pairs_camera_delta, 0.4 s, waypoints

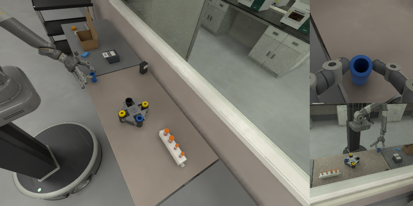R -458 -213 1002, 73 42 53, -1 79 -61, 34, tips 0 -30 176, 30 123 159, 0 27 178, -30 121 160. Camera 788, 11 -60 -79

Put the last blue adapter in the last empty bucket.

position x=+16 y=-12 z=-33 rotation rx=-0.2 ry=+0.9 rz=+1.1 grip=-17 thumb thumb_x=+0 thumb_y=+9 thumb_z=-3 index index_x=+0 index_y=-13 index_z=+9 middle middle_x=+0 middle_y=-14 middle_z=-5 ring ring_x=+0 ring_y=-11 ring_z=+9
